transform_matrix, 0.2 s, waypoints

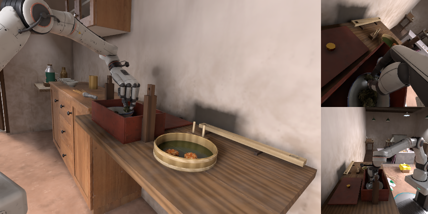R 700 -7 94, 1 -1 -100, -12 -99 0, 1, tips 21 49 177, 22 81 179, 9 62 102, -14 57 91, -30 56 82. Base. Camera -16 -585 307, 85 47 -22, 50 -86 8
matrix: 0.992 -0.123 0.008 0.700 -0.123 -0.992 -0.006 -0.007 0.009 0.005 -1.000 0.094; gripper: 0.001; thumb: 0.021 0.049 0.177; index: 0.022 0.081 0.179; middle: 0.009 0.062 0.102; ring: -0.014 0.057 0.091; little: -0.030 0.056 0.082
base: 0.000 0.000 0.000

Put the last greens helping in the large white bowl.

matrix: 0.995 -0.103 0.005 0.695 -0.103 -0.995 0.006 0.011 0.004 -0.006 -1.000 0.078; gripper: 0.000; thumb: 0.022 0.052 0.176; index: 0.023 0.079 0.178; middle: 0.009 0.061 0.102
